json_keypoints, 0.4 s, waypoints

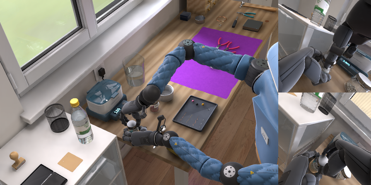R 669 -314 825, 0 0 -100, 82 -57 0, 37, tips 16 19 123, 26 73 125, 6 71 125, -13 41 59. L 668 -316 778, 16 -88 -44, -98 -17 0, 40, tips 15 -19 123, 26 -74 124, 6 -77 124, -13 -41 58. Camera 735 634 1847, -9 -74 -66, -97 21 -10
{"right": {"points": [669.5, -314.3, 944.6, 645.9, -298.3, 824.7, 692.3, -330.7, 824.6], "thumb": [16.4, 19.0, 123.4], "index": [25.9, 73.2, 124.8], "middle": [5.6, 70.9, 124.5], "ring": [-13.3, 40.6, 58.6]}, "left": {"points": [649.5, -210.0, 831.1, 638.9, -321.2, 778.0, 698.1, -310.7, 778.2], "thumb": [15.4, -19.1, 123.1], "index": [26.0, -74.4, 124.5], "middle": [5.6, -77.2, 123.5], "ring": [-13.4, -41.1, 57.7]}}

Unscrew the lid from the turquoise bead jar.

{"right": {"points": [669.6, -314.9, 944.7, 641.7, -296.2, 824.7, 696.5, -334.5, 824.7], "thumb": [16.5, 12.2, 122.5], "index": [27.0, 79.4, 124.7], "middle": [5.6, 77.0, 124.5], "ring": [-13.3, 40.5, 59.0]}, "left": {"points": [650.1, -209.0, 830.9, 646.6, -319.0, 777.9, 691.5, -311.0, 778.1], "thumb": [23.4, -71.6, 97.9], "index": [23.1, -43.6, 114.3], "middle": [5.6, -48.9, 113.4], "ring": [-13.2, -41.3, 57.3]}}
